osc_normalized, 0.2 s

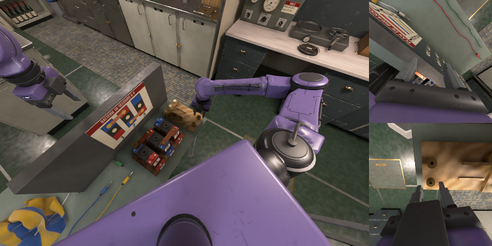R 410 -287 56, -1 0 -100, 76 65 0, 42. L 502 198 323, 0 0 -100, 88 -48 0, 66. Base. Head -27 62. Camera 108 -30 665, 42 -22 -88, -46 -89 0

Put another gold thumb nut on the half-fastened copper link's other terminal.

[-0.004, 0.001, -0.003, 0.000, 0.000, 0.000, 0.10, 0.000, 0.000, 0.000, 0.000, 0.000, 0.000, -0.40, 0.000, 0.000, 0.000, 0.000, 0.000]
